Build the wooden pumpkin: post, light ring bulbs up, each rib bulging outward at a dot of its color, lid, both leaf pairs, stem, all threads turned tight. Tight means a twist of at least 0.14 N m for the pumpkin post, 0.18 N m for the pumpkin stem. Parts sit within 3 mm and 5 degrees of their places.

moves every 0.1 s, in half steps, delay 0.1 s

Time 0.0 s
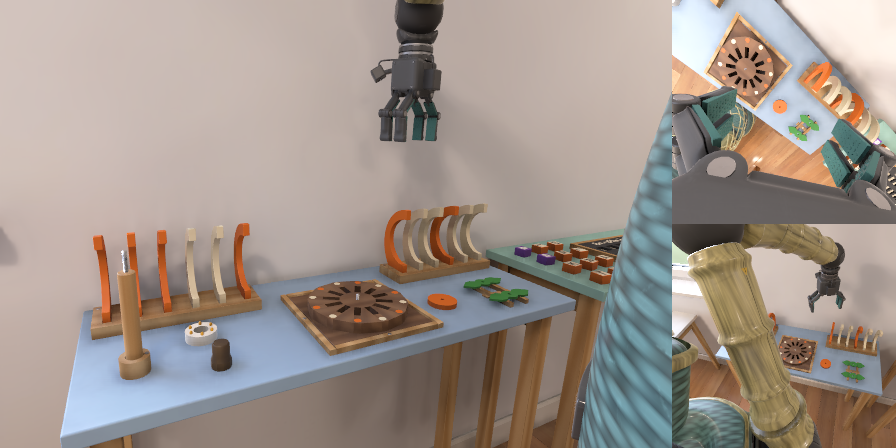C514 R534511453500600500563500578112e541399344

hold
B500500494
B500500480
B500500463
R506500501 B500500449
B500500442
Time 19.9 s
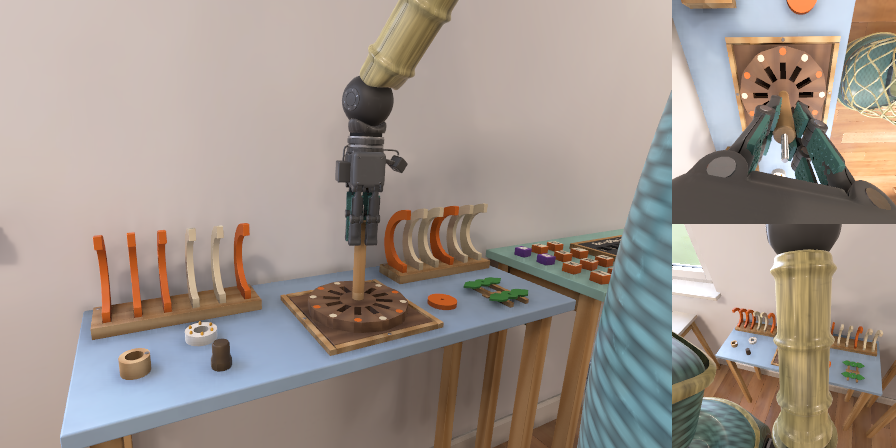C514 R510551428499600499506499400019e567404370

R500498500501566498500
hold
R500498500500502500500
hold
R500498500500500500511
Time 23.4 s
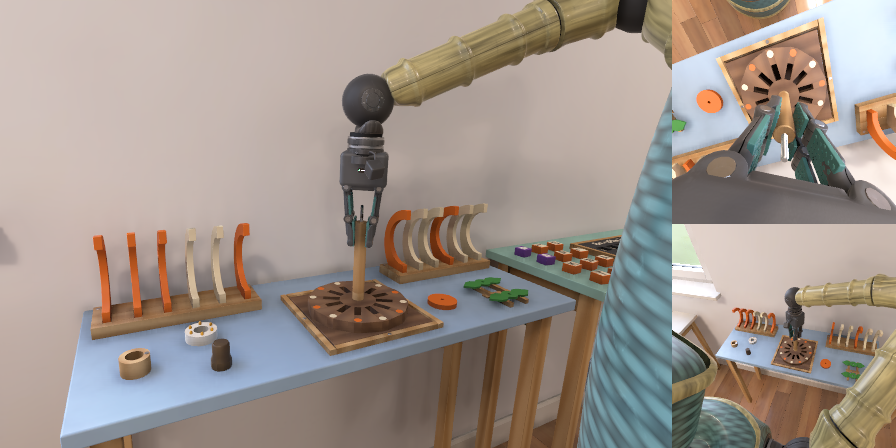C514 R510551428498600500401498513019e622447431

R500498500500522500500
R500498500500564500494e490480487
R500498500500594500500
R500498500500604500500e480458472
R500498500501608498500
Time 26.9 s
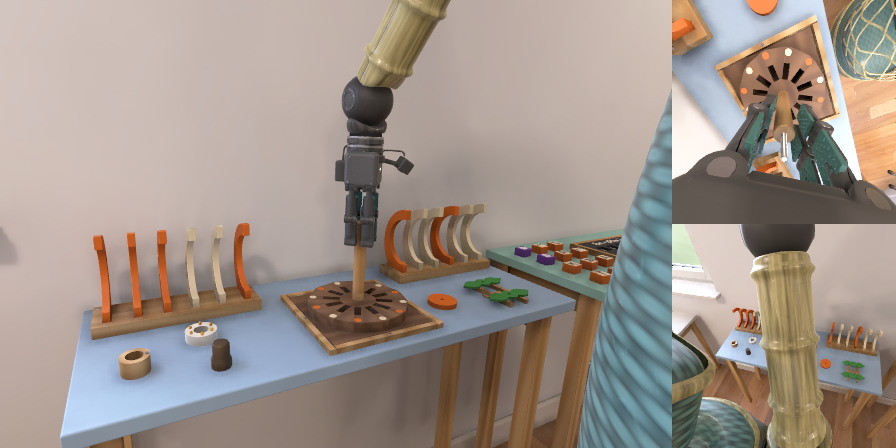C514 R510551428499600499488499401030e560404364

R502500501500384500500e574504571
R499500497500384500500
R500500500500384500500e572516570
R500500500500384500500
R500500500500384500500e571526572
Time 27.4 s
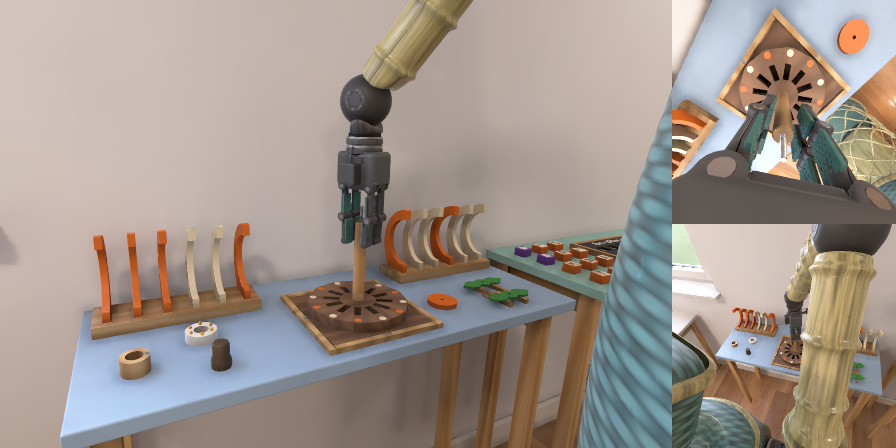C514 R510551428500600500584500445030e579406383

R501500498500384500500
R500500500499384502500
R500502500500384500500e565546571
R498500499500384500500
R498500499498384499500
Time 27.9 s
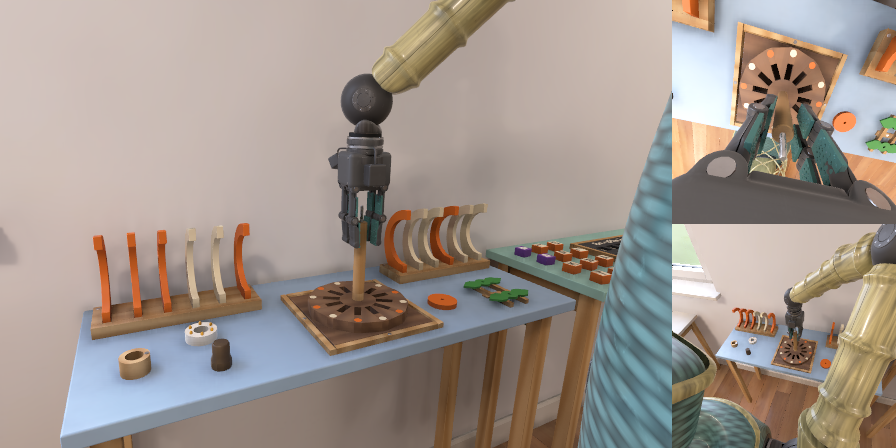C514 R510551428499600501586500551030e598415402

R501500498498384499500e553554560
R501500498500386500500e552558557
R500500500500388500500
R498500499500390500500e537554546
R497500497500390500500
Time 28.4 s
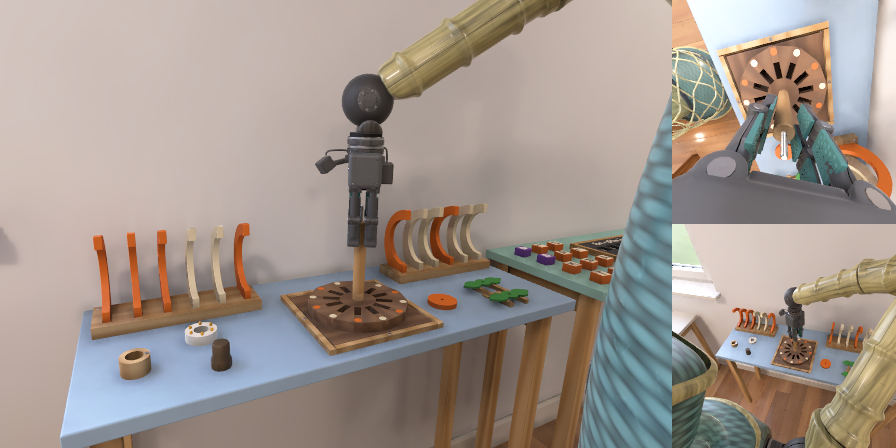C514 R510551428499600501494499600030e612430418

R501502498500390500500
R500500500498392499500e528550536
R498500499498394499500
R498500499499394502500e525546528
R499500497499408502484
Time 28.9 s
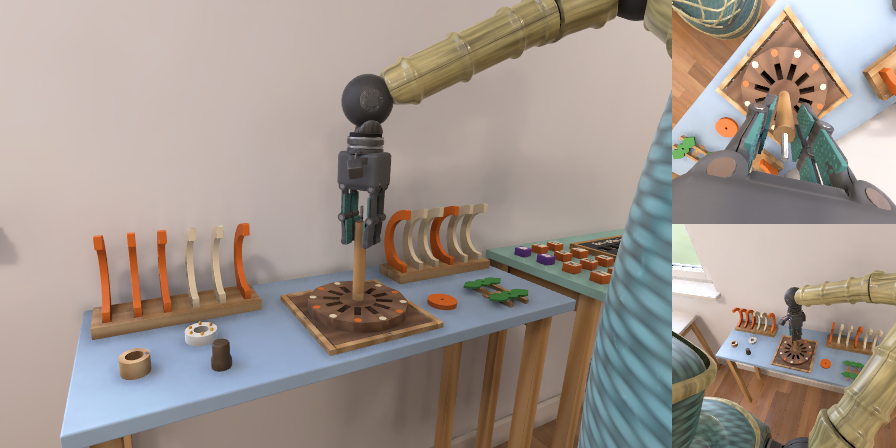C514 R510551428498600500411498545030e620443428

R501500498500448500500
hold
hold
R500500500500514500500
R500500500500554500500e491482490
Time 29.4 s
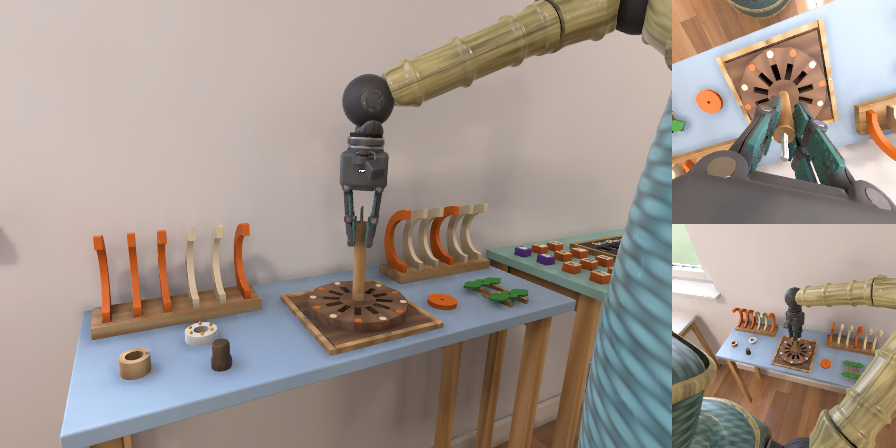C514 R510551428498600500401498515018e622448431

R500500500500592500500
R500500500501606498500e481458474
R500500500501606498500
R500500500501608498500e473452467
R500500500500610500500
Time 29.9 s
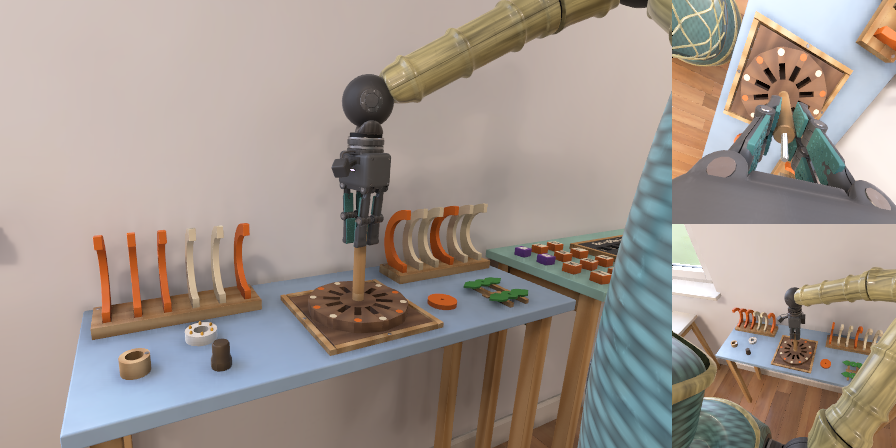C514 R510551428498600501449499586018e618439425

R500500500500610500500e467448460
R500500500501610498500e462448457
R502500501501612498500
R502500501501616498500e452444445
R502500501503616499500e447446440
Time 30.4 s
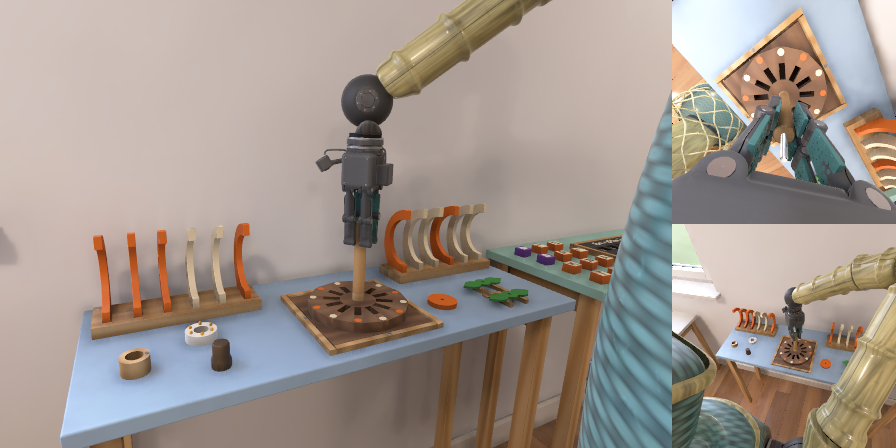C514 R510551428499600500551501586018e608425414

R502500501503616499500
R502498501501618498500e437450434
R502498501501616498500
R500500500501616498500e430460429
R500500500501616498500
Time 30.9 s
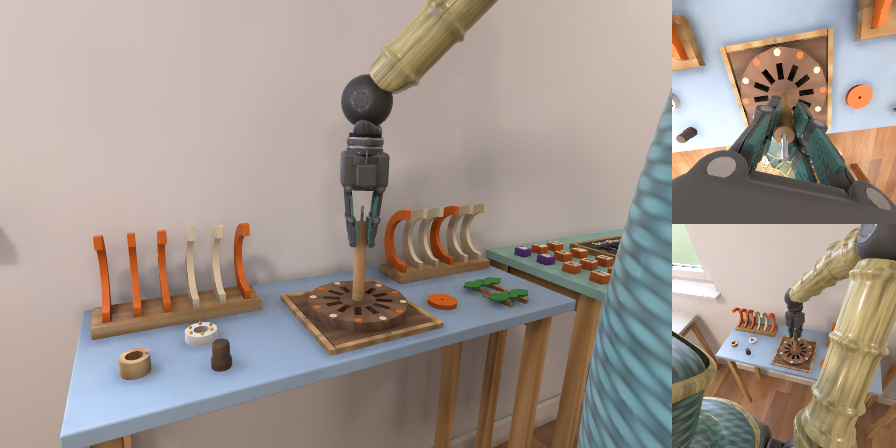C514 R510551428499600500600501492018e593412397

R500500500501616498500e429472428
R502498501501618498500
R502498501501618498500
R500500500501616498500e426488429
R498500499500616500500
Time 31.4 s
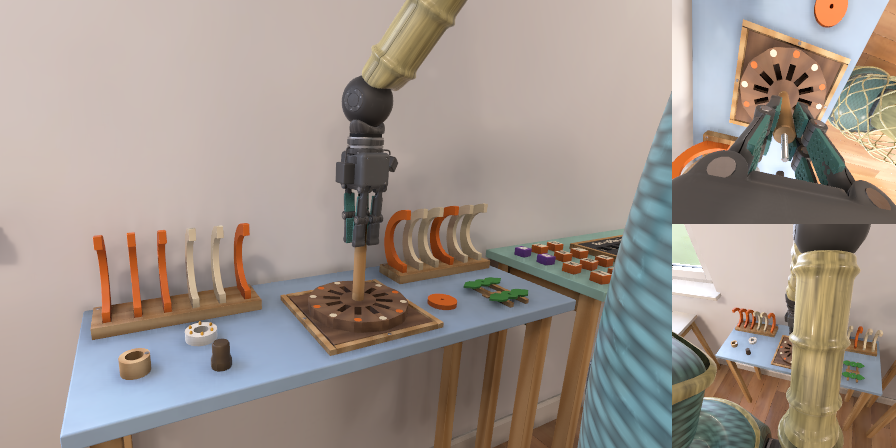C514 R510551428499600499536499407018e574405377

R500498500500616500500
R500498500501584498500
R498500499501538498500e473502476
hold
hold
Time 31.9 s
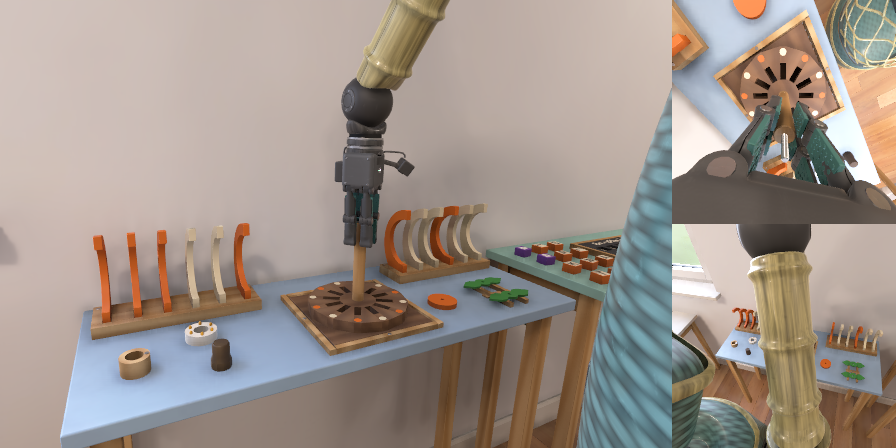C514 R510551428499600499465499406018e559404363

R500498500
R500498500500498500511
R500498500
hold
hold
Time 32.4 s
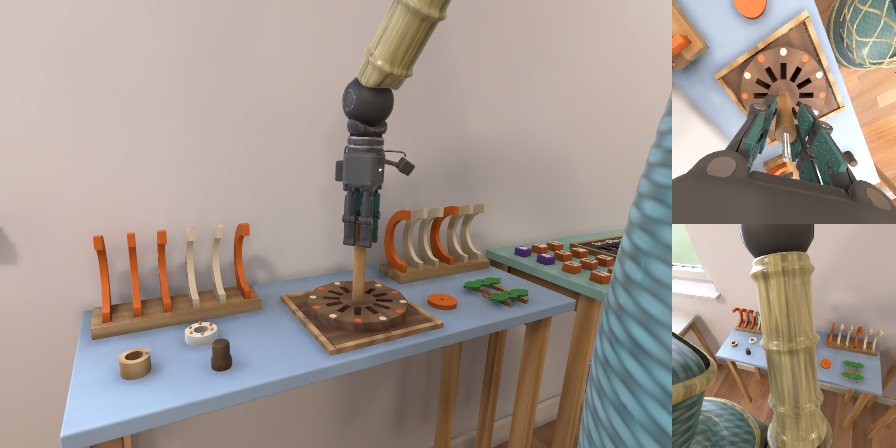C514 R510551428499600499466499406030e559404363

R499500497500482500500
R501500498500436500500
R503500499500398500500e564498560
R502502501500386500500
R500502500500384500500e572508570
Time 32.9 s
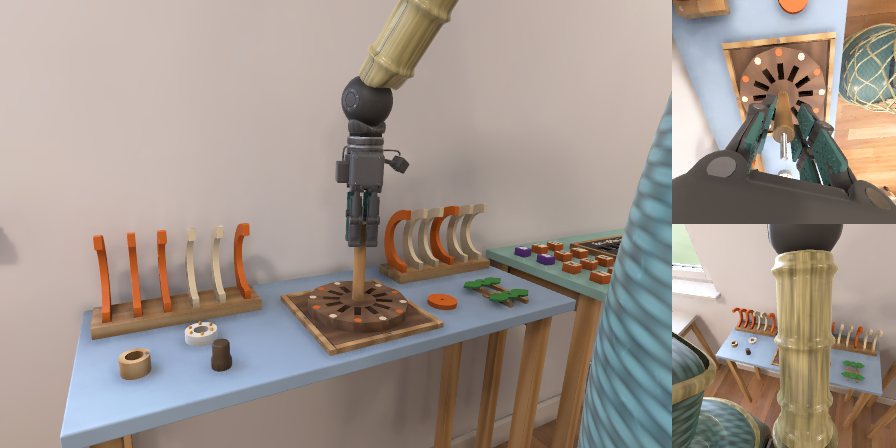C514 R510551428499600499520499402030e567404370

R500500500500384500500
R502498501500384500500e574520571
R500500500500384500500
R500500500500384500500e570530571
R498500499500384500500
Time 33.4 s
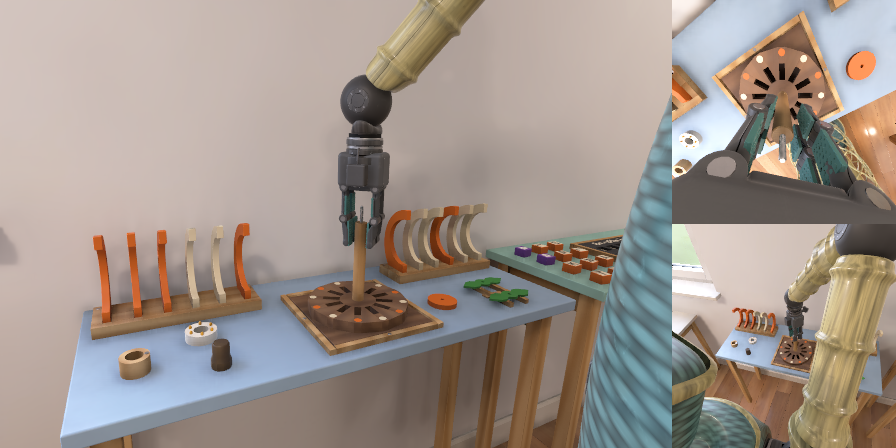C514 R510551428500600500597500476030e586408390

R501500498500384500500e568542570
R501500498500384500500
R500500500498384499500
R498500499498384499500e556556563
R498502499500384500500
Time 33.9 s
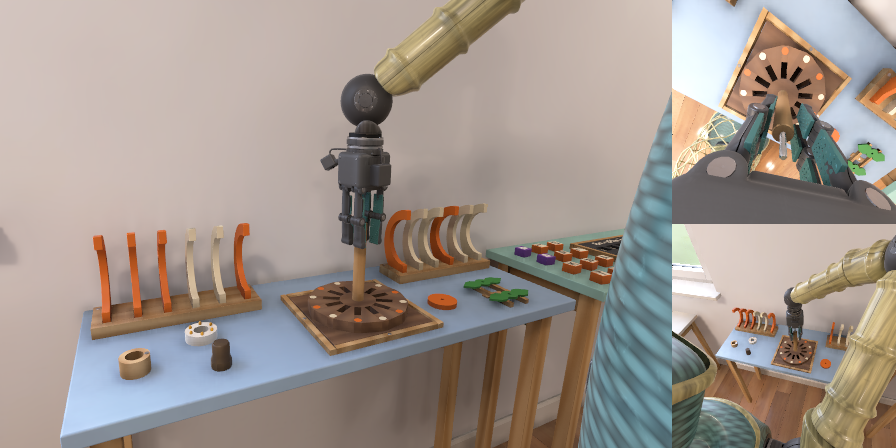C514 R510551428500600501565499576030e603420408

R500502500500386500500e547556553
R499500497500390500500
R499500497498390499500
R499500497498390499500e535552541
R498500499499392502500
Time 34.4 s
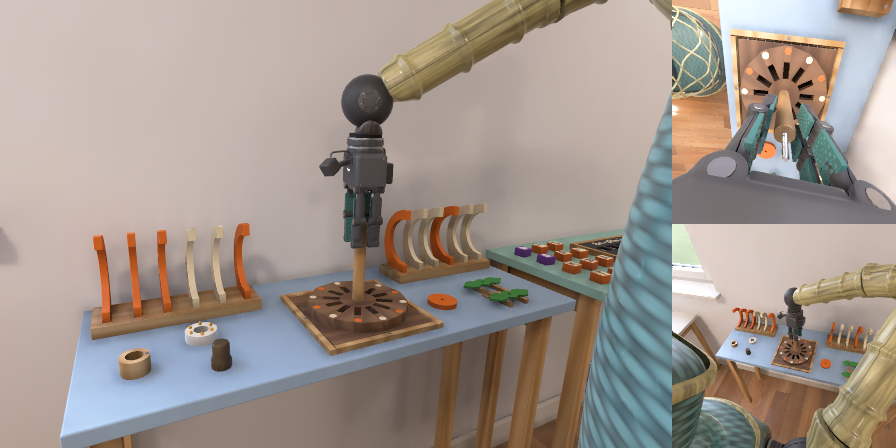C514 R510551428499600501463499593030e615435422

R500500500499392502500e528548532
R499500497500394500500
R498500499500396500470e517544527
R498500499500426500500
R500500500500470500500
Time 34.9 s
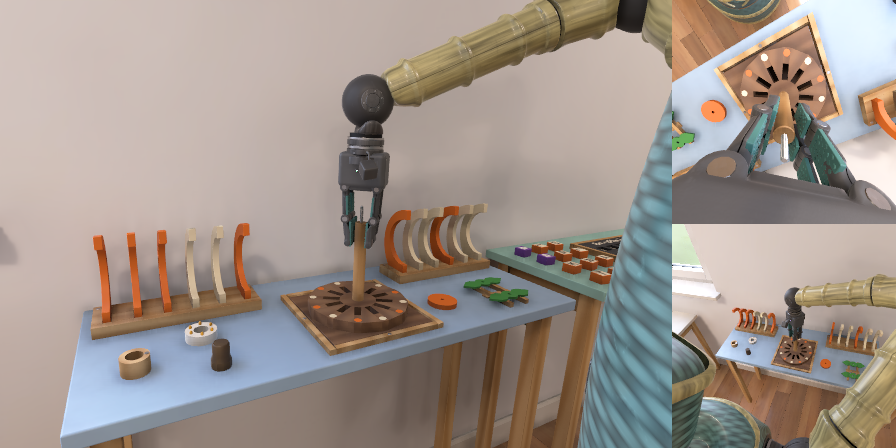C514 R510551428498600500402498521019e622448431

R501500498500494500500
R501500498500502500500
R500500500500532500500
R500500500500574500500e487474484
R501500498501600498500
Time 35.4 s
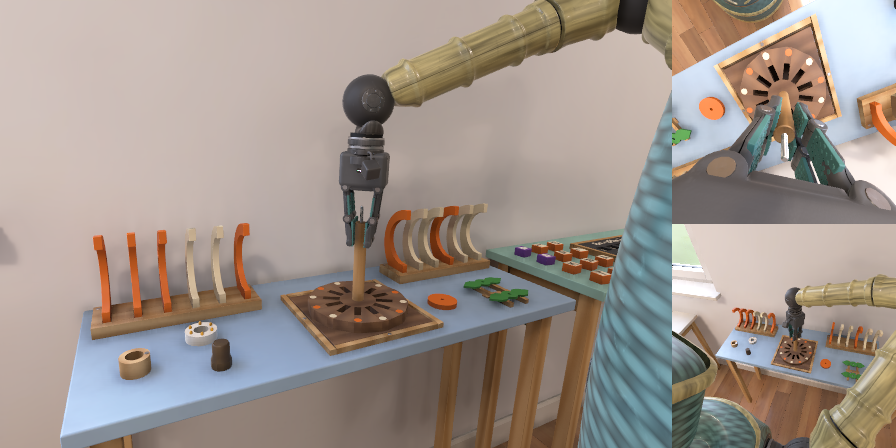C514 R510551428497600500405497531018e622448431

R500500500501604498500e479458473
R500500500500606500500
R500500500500608500500e474454469
R500500500501608498500
R500500500501608498500e465448461
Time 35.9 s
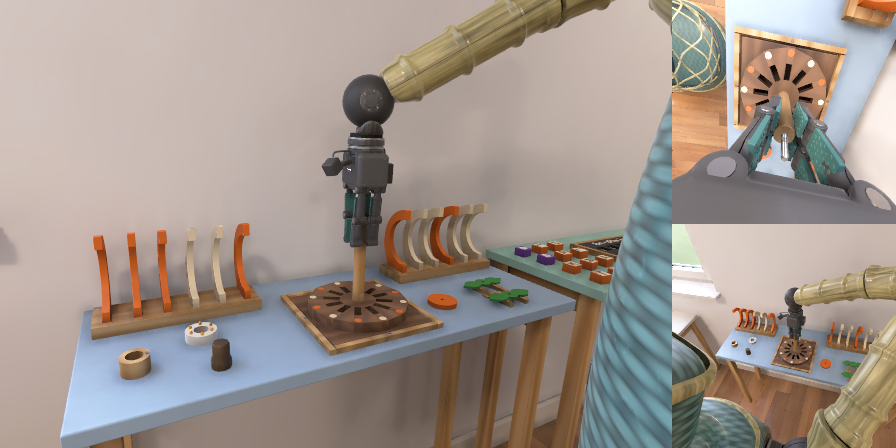C514 R510551428498600500476499597018e616437424

R502500501501608498500
R502500501501610498500e460448452
R502500501501610498500
R502500501503610499500e448448443
R502500501503608499500
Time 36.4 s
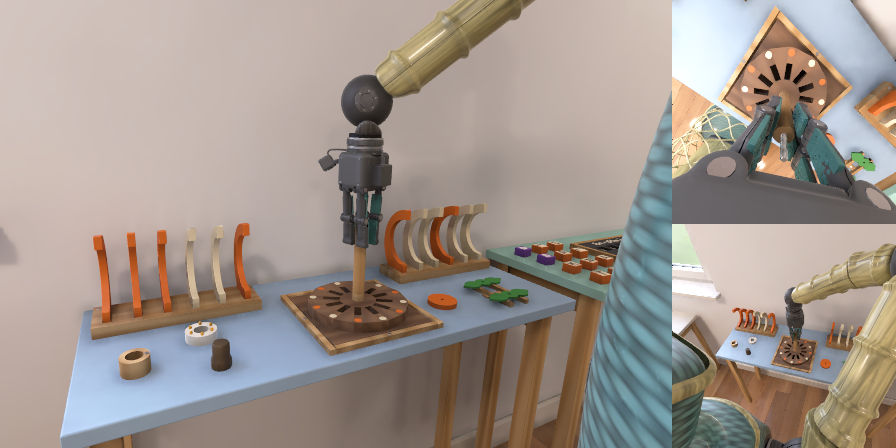C514 R510551428499600500572501570018e606423411

R502500501501610498500e440452437
R502500501501610498500
R502500501501608498500e435462433
R502500501501608498500
R502500501499610497500e431470431
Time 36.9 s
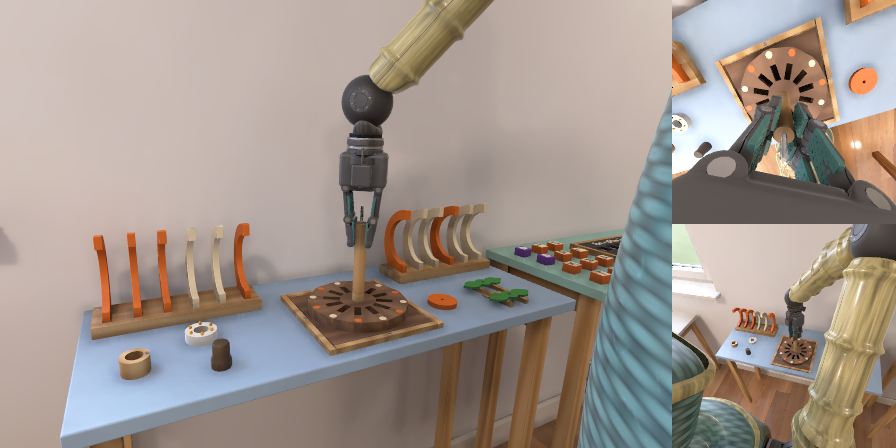C514 R510551428499600500596501473018e591411395

R500500500499610497500e431476433
R500500500501610498500
R500500500501584498500e443486445
R500500500501540498500
hold
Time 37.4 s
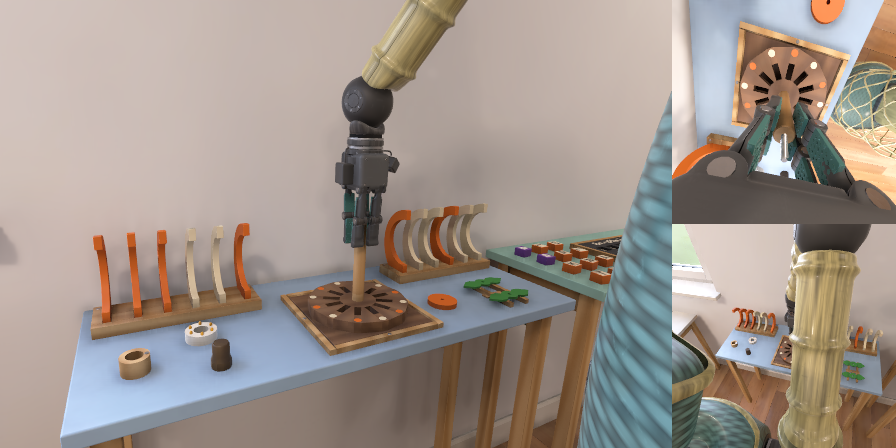C514 R510551428499600499539500408018e574405378

R502498501500502500500
hold
R500500500501508498500
R500500500501520498500
R500500500500530500500
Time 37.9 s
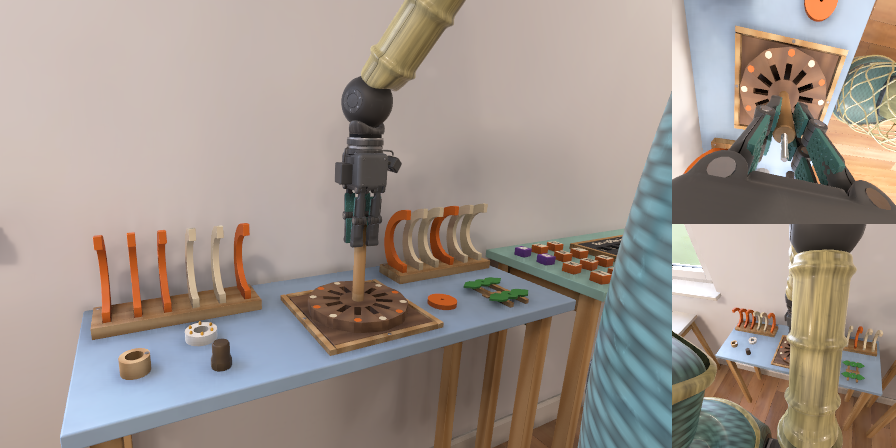C514 R510551428499600499533500406018e572404376

R500500500500532500500e487498486
R500498500500532500500
R500500500500532500500
R500500500500528500500
R500500500500498500500
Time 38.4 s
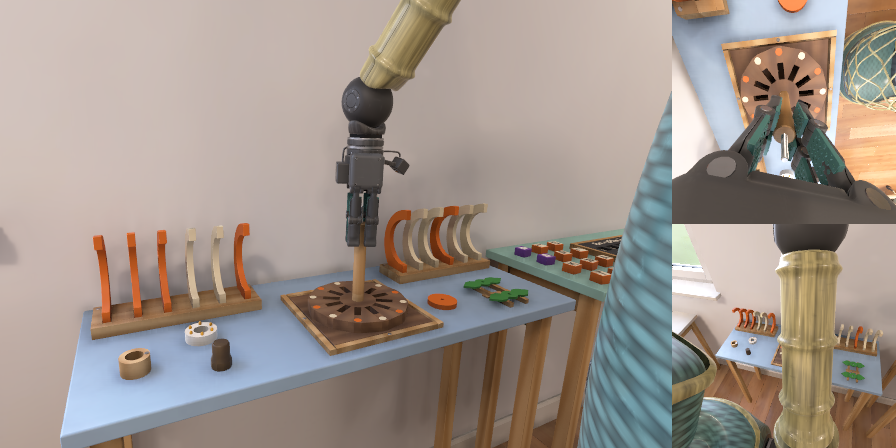C514 R510551428499600499505499400018e568404372

hold
hold
hold
hold
R500500500500498500517
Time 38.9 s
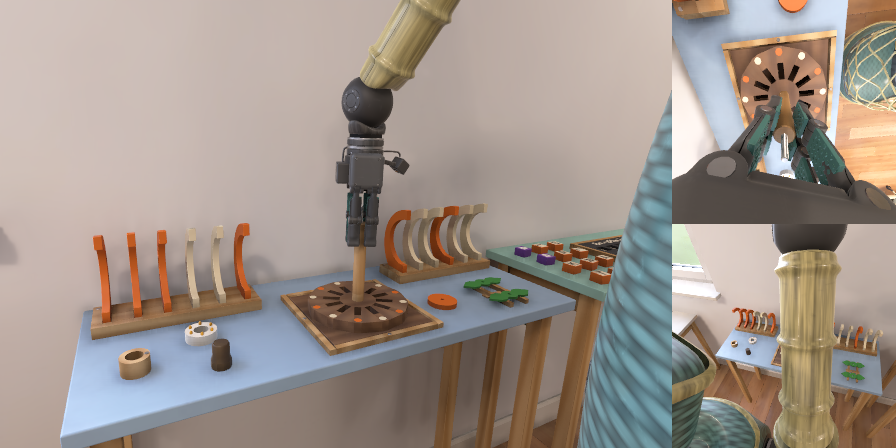C514 R510551428499600499508499400018e568404372

hold
hold
R499500497500500500500
R499498497
R500472500500488500500
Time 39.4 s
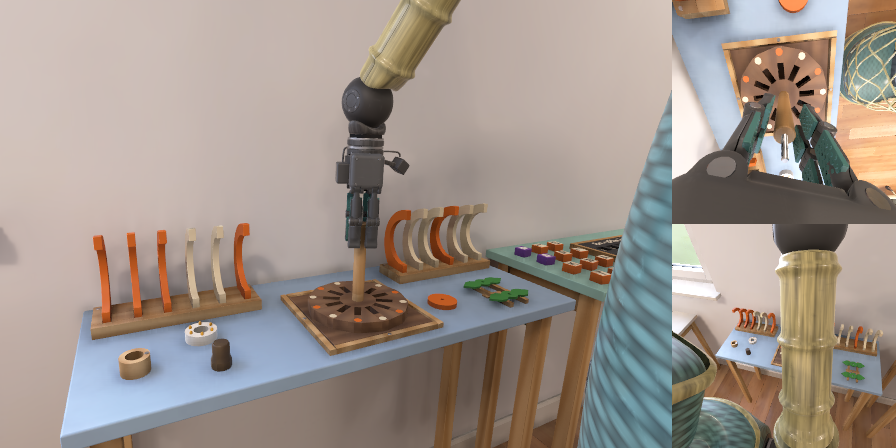C514 R510551428499600499508499400035e568404372

R500436500500474500500e550478491
R501412498500468500500
R497404497499468502500
R474430489499480506500
R450466479502498512500e514492488
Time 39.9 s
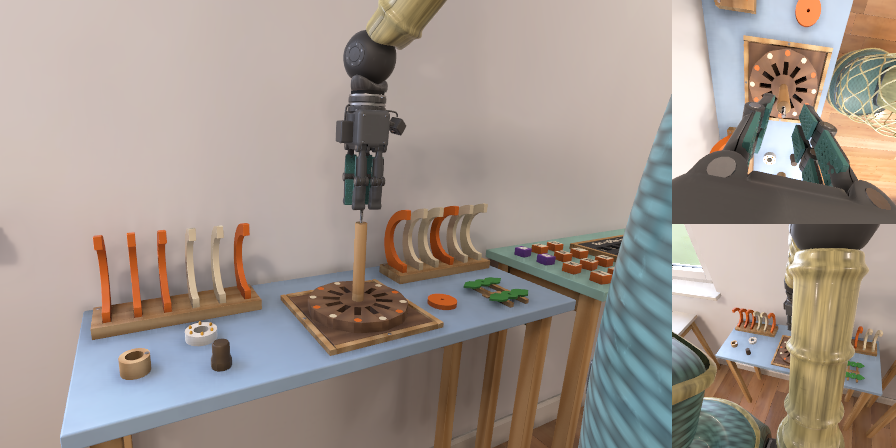C514 R509532427497600499531500405035e580398368

R420502468505512524500e497500497
R400530459505520539500
R393548454504524547500
R393560454502524551528
R395566455499524552500
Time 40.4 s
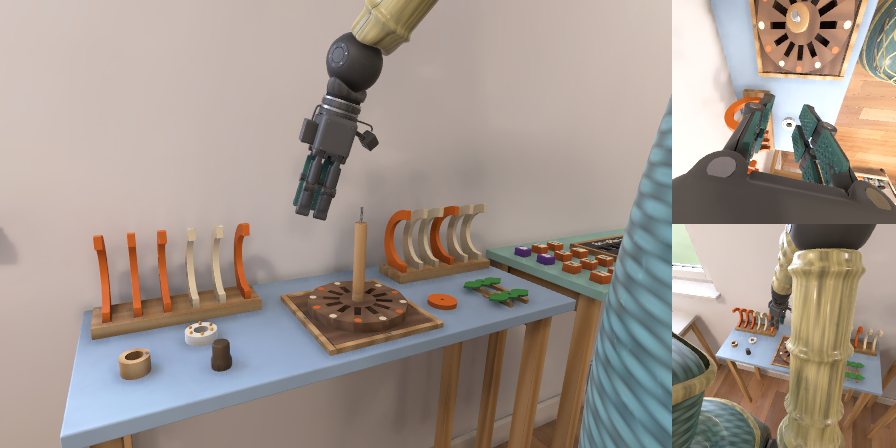C514 R484537417467594505516511402035e579399368

R401570457498522551500
R409570463498520549500
R419568465497518547500e479590626
R427568467495516543500e478606628
R435566470493512541500e479620626
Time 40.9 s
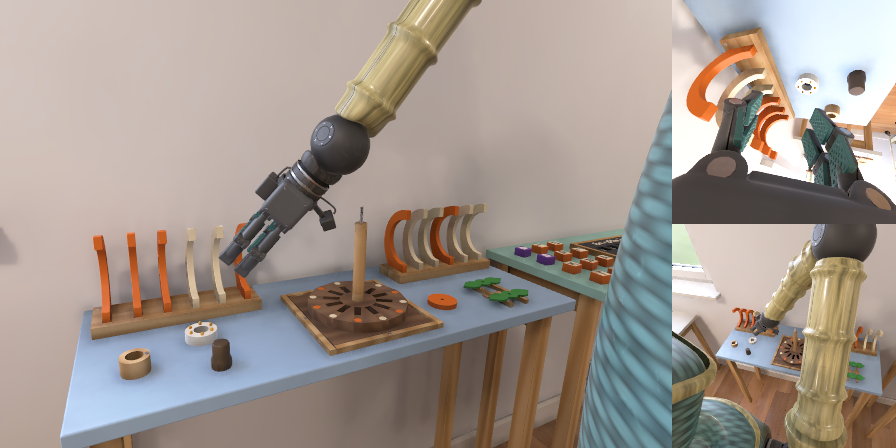C514 R459555406432572513492510401063e572415393

R443566476492510538500e477630619
R453566478494508534500e474630602
R464568482496506524500e471618577
R477556488496504514500
R492528494
